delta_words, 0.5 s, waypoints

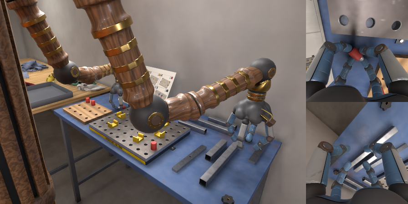R 363 449 665, 0 100 0, -74 0 67, 59, tips 0 -40 179, 39 0 179, 0 40 179, -40 0 179. L -209 584 1267, 0 100 0, 14 0 -99, 23, tips 0 23 179, 33 0 178, 0 -20 178, -31 0 178. Base. Camera 1454, 0 39 92, 100 -1 0

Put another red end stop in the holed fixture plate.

R right 0 open 1t500500500i501500500m500500500r500500500 L left 2 up 1 away 5 cw 19 close 14t500493497i489500496m500509496r510500496 B500500500
